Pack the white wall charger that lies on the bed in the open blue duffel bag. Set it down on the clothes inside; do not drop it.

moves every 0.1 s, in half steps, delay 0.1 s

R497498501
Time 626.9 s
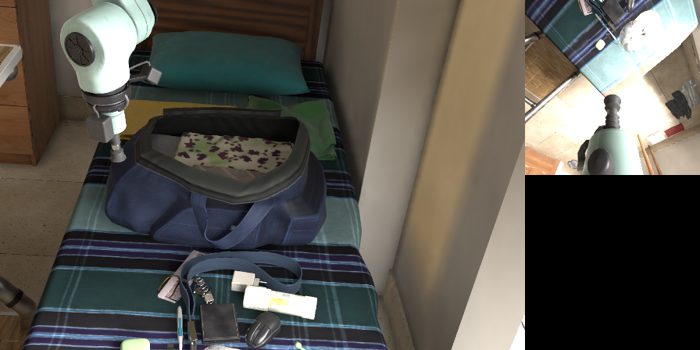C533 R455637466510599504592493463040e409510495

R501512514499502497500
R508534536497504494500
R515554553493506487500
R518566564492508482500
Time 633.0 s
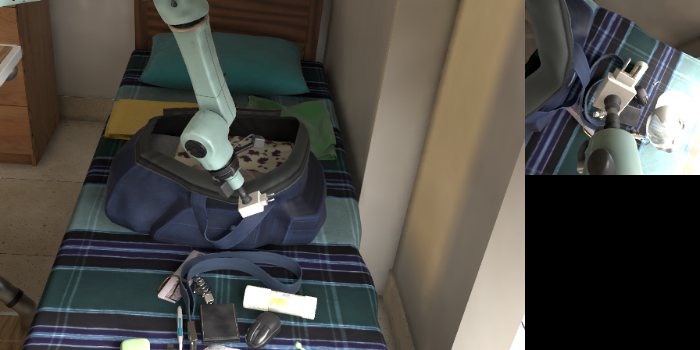C533 R509707548553584512561472426000e456577530

R466434572504488497500
R458460586505490503500e477462547
R454480594507490504500e482480550
R454488594508490502500
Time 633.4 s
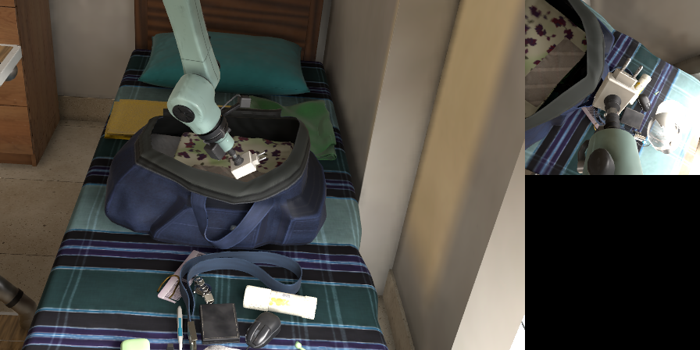C533 R502693562555582519566472431000e452564534

R458496582506492501500
R467498566504494502500
R482498538
R493498512
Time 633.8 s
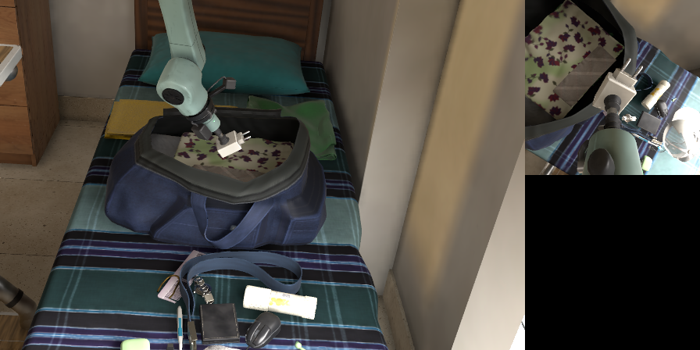C533 R493691580552582526571476434000e449563543

hold
hold
hold
hold
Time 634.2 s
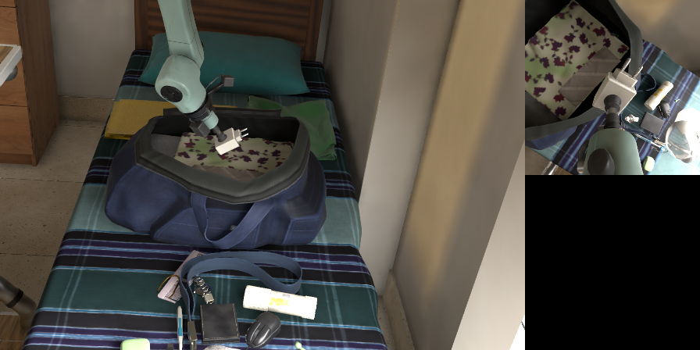C533 R493691582552582526571476434000e449563544

hold
R498496499
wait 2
R497498505
R487498529500496500500
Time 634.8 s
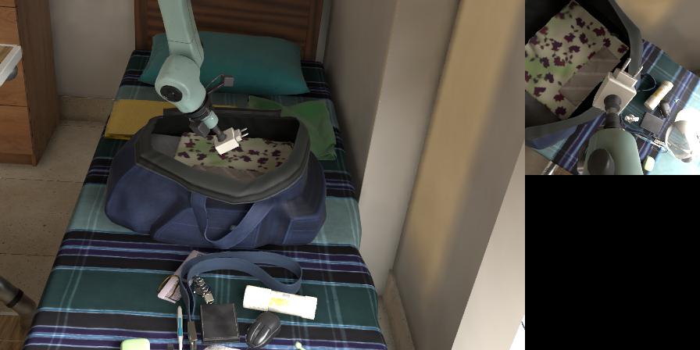C533 R493691582552582526571476434000e448563544

R475500555502492501500
R465506574502488501500
R459514585503486504500e479516561
R458526586495484513500e455516601
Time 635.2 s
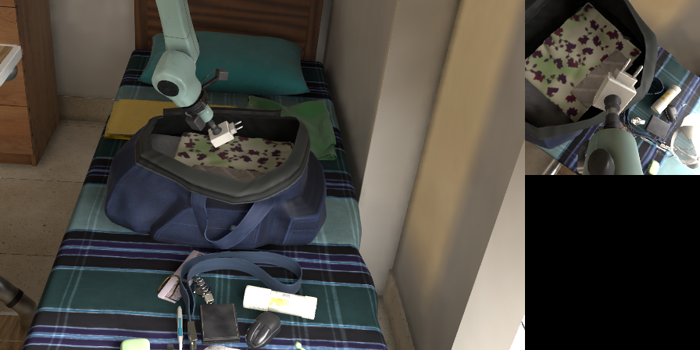C533 R488692592549582529575477438000e447564551

R460534578487484520500
R467536571483486523500
R473532563481486524500
R477532560479488523500e374578637
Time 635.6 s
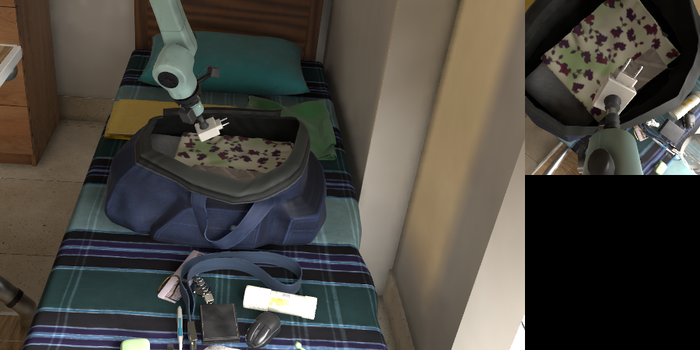C533 R480700609534590528584484449000e431570579

R476540553477488522500e409592590
R476554544476488523500
R476562544477488522500
R482564533482492517500
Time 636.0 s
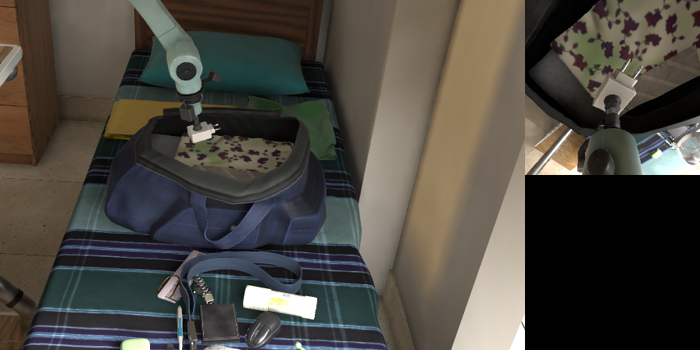C533 R475709621515598514591492459000e409590601

R488560523489494512500
R494546511494496506500
R498532504
R497522501
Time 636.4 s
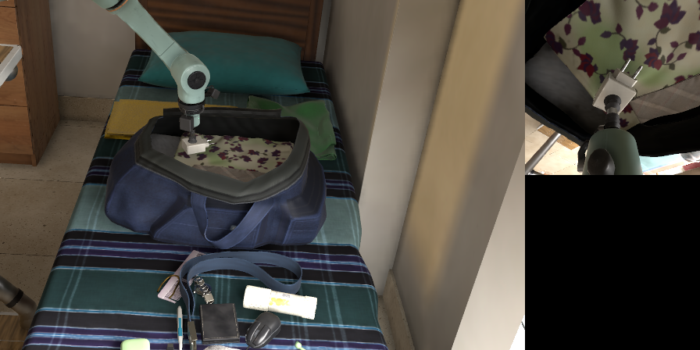C533 R472722627505600504593497465000e407608602

R497518501
R500510500
hold
R498498499
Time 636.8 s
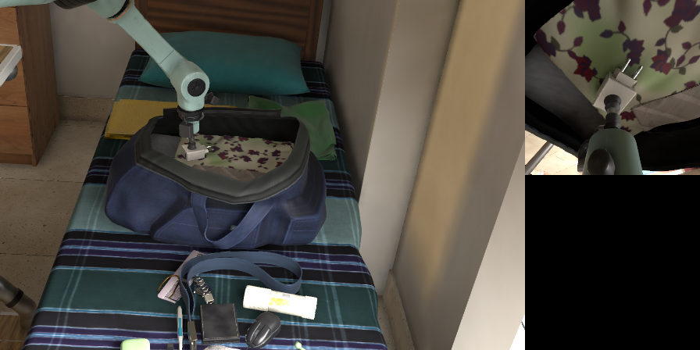C533 R472727627505600504593497465000e407613601

R498498499
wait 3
R498500499500500500530
hold
R500498500
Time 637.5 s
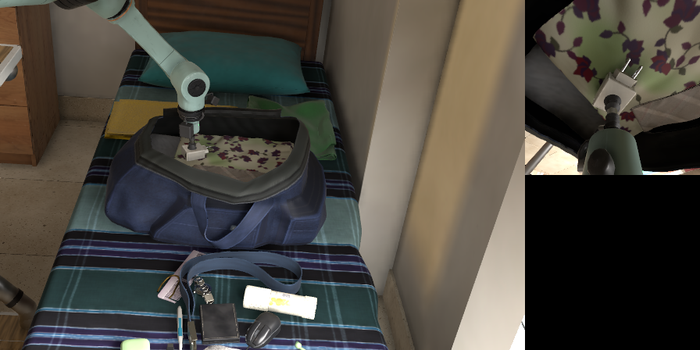C533 R472727627505600504593497465000e408613601

hold
hold
hold
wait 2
R498492499
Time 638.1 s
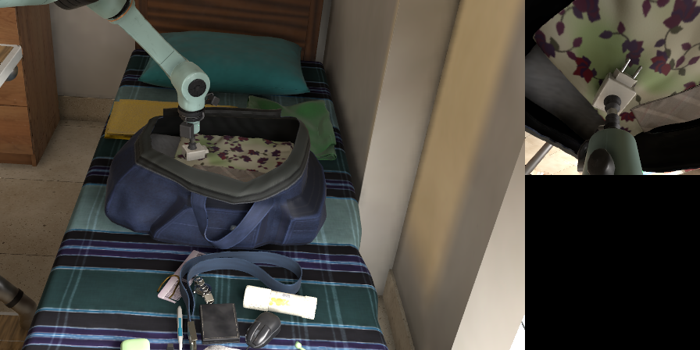C533 R472727627505600504593497465040e408613601

R496476498
R496456498503500499500
R496438495506500494500
R493428492511500488500
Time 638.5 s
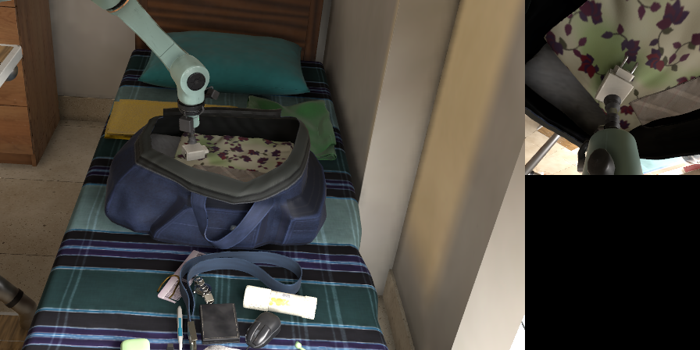C533 R472721627505600506593497465040e407607602

R490426490518500483500
R487428486523500478500
R485432485525500475500
R482440483525500475500
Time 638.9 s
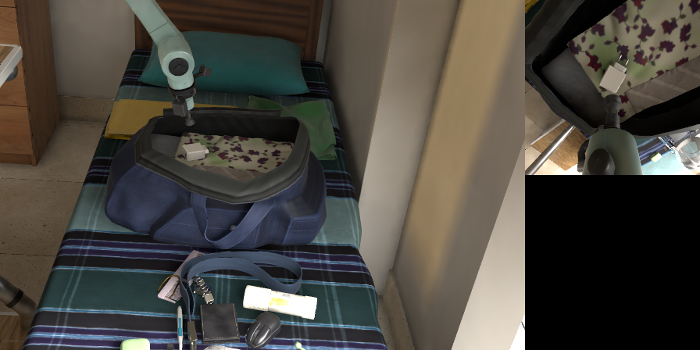C533 R469704625522595522592487463040e409579599

R480444478521502477500
R480442478520500479500e617426367
R477440479519500481500e602446369
R478440481518500483500e566462399
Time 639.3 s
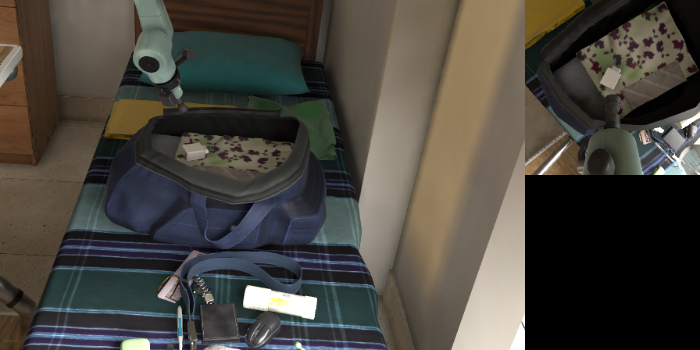C533 R465693620536587535589479460040e426564581

R485462490e531480446
R495486497504498497500e509494482
R497498501
hold
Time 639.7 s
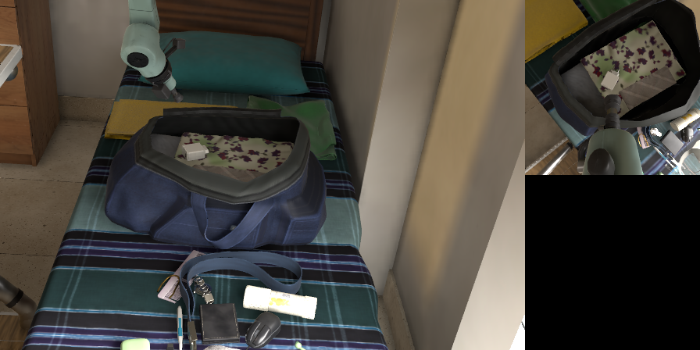C533 R463687619541582540588476460040e435559567

hold
R498498499
hold
hold
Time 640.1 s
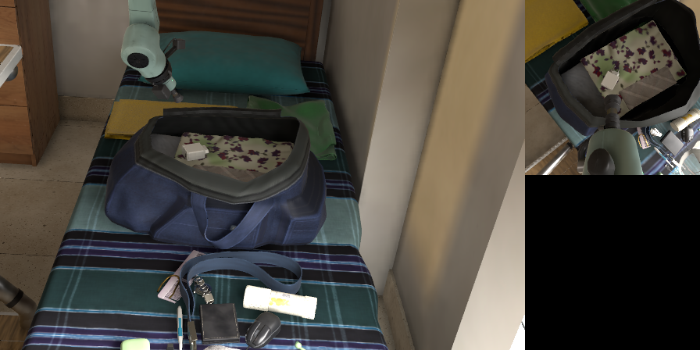C533 R463687618541582541588476460040e435559567

hold
hold
hold
hold
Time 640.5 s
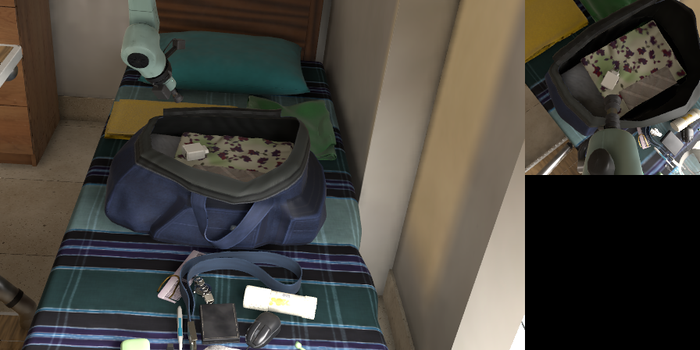C533 R463687618541582541588476460040e435559567

done
